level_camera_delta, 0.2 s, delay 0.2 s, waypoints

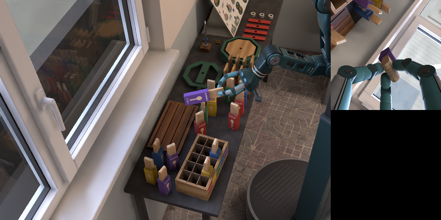R 115 1215 1208, -94 28 -22, -27 -96 -9, 14, tips 0 -13 150, 19 11 153, -10 6 150. Base. Camera 1527, -7 73 68, 100 9 0

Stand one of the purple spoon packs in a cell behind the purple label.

R497500478445537482486t500506497i483490491m510495494 B500500500
